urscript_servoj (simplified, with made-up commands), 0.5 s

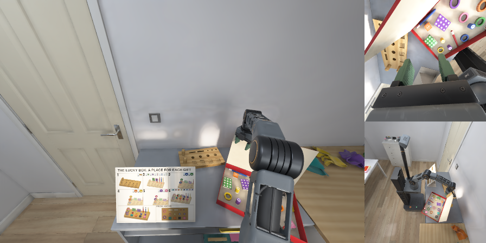R joints 20 35 71 0 73 37, 573 -187 311, 1 -1 -100, -83 -55 0, 56. Torso joints 578. Base. Camera 30 167 808, 85 1 -53, 1 -100 0
servoj([0.3477, 0.6149, 1.2353, -0.0073, 1.2821, 0.6401])
rq_move(103)
set_torso([0.578])
set_base([0.000, 0.000, 0.0000])

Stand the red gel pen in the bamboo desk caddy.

servoj([0.3688, 0.6316, 1.2697, 0.0058, 1.3026, 0.5793])
rq_move(111)
